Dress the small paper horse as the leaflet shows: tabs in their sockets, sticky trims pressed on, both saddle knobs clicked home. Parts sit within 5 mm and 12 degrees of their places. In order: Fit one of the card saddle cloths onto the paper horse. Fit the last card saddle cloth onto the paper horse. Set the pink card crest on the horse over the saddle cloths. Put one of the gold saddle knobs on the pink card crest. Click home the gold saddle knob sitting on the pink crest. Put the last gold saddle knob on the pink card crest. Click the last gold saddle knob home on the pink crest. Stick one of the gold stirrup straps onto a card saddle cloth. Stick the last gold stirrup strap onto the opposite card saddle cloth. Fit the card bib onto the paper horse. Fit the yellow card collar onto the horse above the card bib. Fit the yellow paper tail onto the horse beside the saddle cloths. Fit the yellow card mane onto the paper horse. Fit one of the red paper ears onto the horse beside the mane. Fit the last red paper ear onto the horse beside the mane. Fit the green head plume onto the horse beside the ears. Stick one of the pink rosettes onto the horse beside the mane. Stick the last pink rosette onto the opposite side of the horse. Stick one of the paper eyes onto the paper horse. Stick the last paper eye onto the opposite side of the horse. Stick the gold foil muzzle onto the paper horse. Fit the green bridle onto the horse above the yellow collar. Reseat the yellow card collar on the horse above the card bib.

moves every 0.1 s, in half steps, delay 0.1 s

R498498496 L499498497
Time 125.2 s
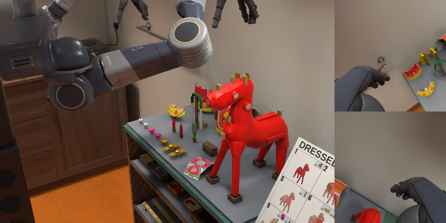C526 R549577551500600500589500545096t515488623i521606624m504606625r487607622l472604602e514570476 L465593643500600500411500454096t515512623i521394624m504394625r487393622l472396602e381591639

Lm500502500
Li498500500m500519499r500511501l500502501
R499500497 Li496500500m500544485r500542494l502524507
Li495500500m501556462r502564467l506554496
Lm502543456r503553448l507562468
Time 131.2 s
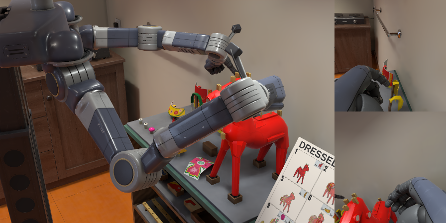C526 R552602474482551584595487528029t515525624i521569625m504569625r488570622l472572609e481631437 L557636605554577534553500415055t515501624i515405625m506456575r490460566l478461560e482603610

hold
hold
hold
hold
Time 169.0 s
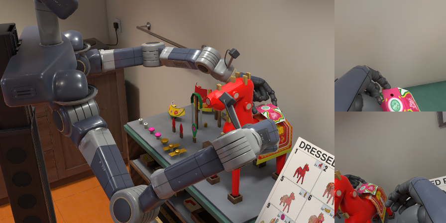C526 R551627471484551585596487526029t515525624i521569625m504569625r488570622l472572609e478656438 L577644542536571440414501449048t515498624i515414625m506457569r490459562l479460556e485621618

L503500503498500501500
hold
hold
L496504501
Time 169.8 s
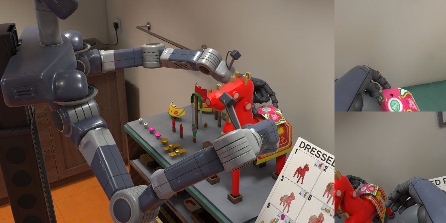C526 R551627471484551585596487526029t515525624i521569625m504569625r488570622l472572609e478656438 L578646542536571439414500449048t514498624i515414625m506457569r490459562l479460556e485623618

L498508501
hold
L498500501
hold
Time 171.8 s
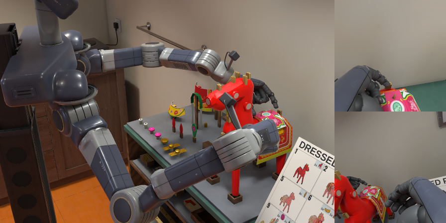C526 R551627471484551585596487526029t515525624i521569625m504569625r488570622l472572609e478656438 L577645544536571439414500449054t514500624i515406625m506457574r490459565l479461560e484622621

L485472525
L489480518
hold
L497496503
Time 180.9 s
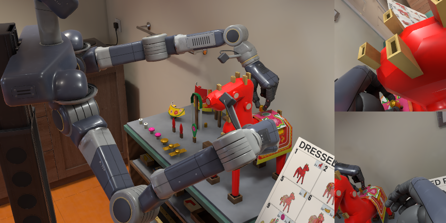C526 R551627471484551585596487526029t515525624i521569625m504569625r488570622l472572609e478656438 L573641537504600504429500570002t515465624i516442625m507455564r490458558l479459552e489607593

L496500501
L496504501
L496510501
L495512503
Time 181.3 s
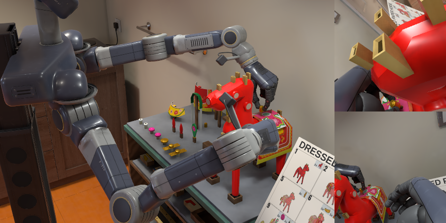C526 R551627471484551585596487526029t515525624i521569625m504569625r488570622l472572609e478656438 L573642537507600505429501571002t515465624i516442625m507455564r490458558l479459552e489608595

L497512503
L497510503
L496508501
L495504503
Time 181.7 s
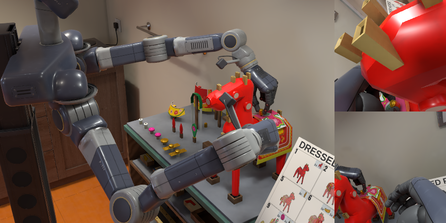C526 R551627471484551585596487526029t515525624i521569625m504569625r488570622l472572609e478656438 L573644537507600505429501571002t515465624i516441625m507455564r490458558l479459552e489609596

hold
hold
hold
Lt500497499i500503499
Lt501500500i500501500
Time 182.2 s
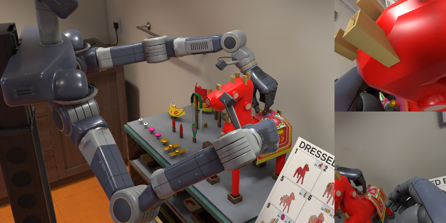C526 R551627471484551585596487526029t515525624i521569625m504569625r488570622l472572609e478656438 L573645537507600505429501571002t515465624i516441625m507455564r490458558l479459552e489610596

Lt500502500i500498500
Lt500503500i500497500
hold
hold
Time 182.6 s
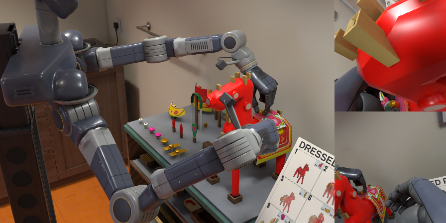C526 R551627471484551585596487526029t515525624i521569625m504569625r488570622l472572609e478656438 L573645537507600505429501571006t515468624i516439625m507455564r490458558l479459552e489610596

Li499498500m500501503r500501503l500501502
Lt500501500m500501505r500501504l500500503
L498494501l500501503
L498484501
L496478501m500500502r500500502l500500502
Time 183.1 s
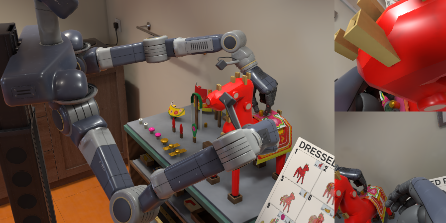C526 R551627471484551585596487526029t515525624i521569625m504569625r488570622l472572609e478656438 L573645538507600505429501571008t515469624i515436626m507457569r490459561l478459555e489610596

L495480503m500500502r500500502l500500502
L497486503r500500502
Lm499500502r500500502l500500502
Lm499500502r500500502
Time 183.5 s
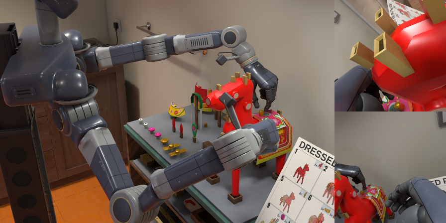C526 R551627471484551585596487526029t515525624i521569625m504569625r488570622l472572609e478656438 L573641538507600505429501571008t515469624i515436626m507457571r490459563l478460557e489608595

Lm500500502r500500502l501500501
Lm500500502
Lt500496501i501506500m500500502l501501501
hold
Lt500496500i501506500
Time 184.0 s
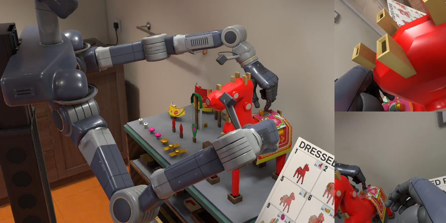C526 R551627471484551585596487526029t515525624i521569625m504569625r488570622l472572609e478656438 L573641537507600505429501571005t515468625i515439626m506457574r490459566l479460559e489608595

Lt500494500i500506500
Lt500494500i500506500
Lt500495500i501506500
L495502503t500494499i501505499
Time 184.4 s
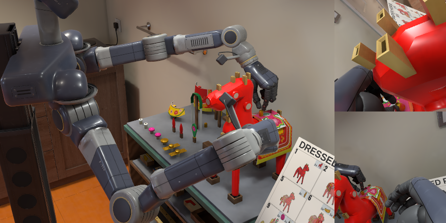C526 R551627471484551585596487526029t515525624i521569625m504569625r488570622l472572609e478656438 L573641537507600505429501571000t515462625i516446626m506457574r490460566l479461560e489608595

L495508503t500494498i501507498
L497512503t501488496i502512496m500500498r500500498l500500498
L497512503t501494499i501504499m500500497r500500497
L497512503t501489497i501509497m500500497l500500497
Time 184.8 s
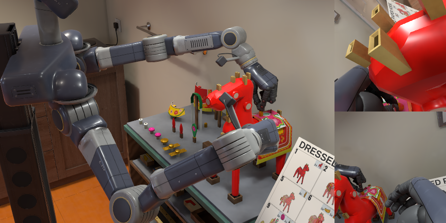C526 R551627471484551585596487526029t515525624i521569625m504569625r488570622l472572609e478656438 L573642537507600505430502571000t515460625i517450625m506457573r490460565l479461559e489608595

L497514503t502486495i502512495m500500497r500500497
L497518503m500500497r500500497l501499498
L497520503t502485494i502514494m500500497l501499498
Lt503481493i503518493m500500497r500500497l501499498
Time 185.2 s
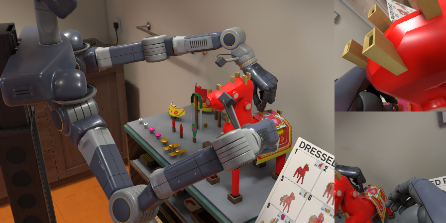C526 R551627471484551585596487526029t515525624i521569625m504569625r488570622l472572609e478656438 L573643537508600504430502571000t514459624i517449625m506457569r490460561l479460556e489609596

L498518506m500500497l500500498
L498520506m500500497r500499497l500500498
Lt501496500i500501500m500499499r500499499
Lt502494499i501503499m500499502r500499502l500500502
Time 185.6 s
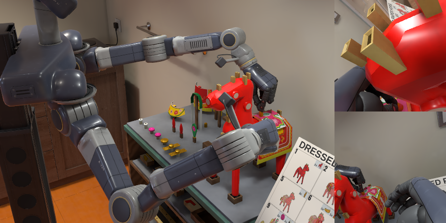C526 R551627471484551585596487526029t515525624i521569625m504569625r488570622l472572609e478656438 L573643537508600504430502571000t514459625i517450625m506457566r490459558l479460553e489609596

Lt502488497i501509497m500500504r500500503
Lt503485495i503513495m500500502r500500501l500500501
Li503514495m500500499r500499499
Lt503488496i502512496l501500498
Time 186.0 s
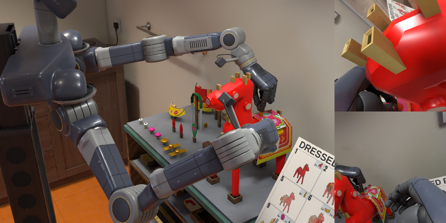C526 R551627471484551585596487526029t515525624i521569625m504569625r488570622l472572609e478656438 L573642537508600504429502571000t514458625i518449626m506456568r490459560l478460555e489609596

hold
Lt501495498i498504498l501500500
Lt502498499i499500500m500500503r500501503l500501503
Lm500500505r500501504l500501504
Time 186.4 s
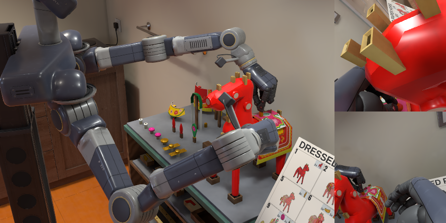C526 R551627471484551585596487526029t515525624i521569625m504569625r488570622l472572609e478656438 L573643537508600504430502571000t513460625i517450625m506456567r490458559l479460554e489609596

Lm500500505r500501505l500501504
Lt504481494i503516494m500500501r500500501l500500501
Lt504480493i503517493m500500497r500500497l501499498
L498522506t504482494i503516494r500500497
